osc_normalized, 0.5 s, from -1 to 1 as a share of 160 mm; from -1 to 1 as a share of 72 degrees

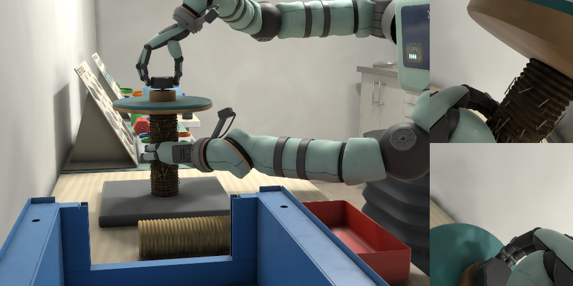R 631 -45 1060, 0 0 -100, 100 -8 0, 41, tips 12 12 105, 18 65 106, 3 65 106. L 630 -41 916, 14 -97 -20, -99 -15 0, 49, tips 13 -8 105, 18 -70 105, 4 -70 105. Base. Camera 707 1099 1152, -15 -97 -19, -99 16 -1

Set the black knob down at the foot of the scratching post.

[-0.001, 0.003, 0.018, 0.000, 0.000, 0.000, 0.44, 0.028, 0.231, -0.091, -0.006, -0.168, -0.061, -0.001, -0.102, -0.027, 0.000, 0.000, 0.000, 0.000, 0.000, 0.000, 0.16, 0.000, 0.000, 0.000, 0.000, 0.000, 0.000, 0.000, 0.000, 0.000, 0.000, 0.000, 0.000]
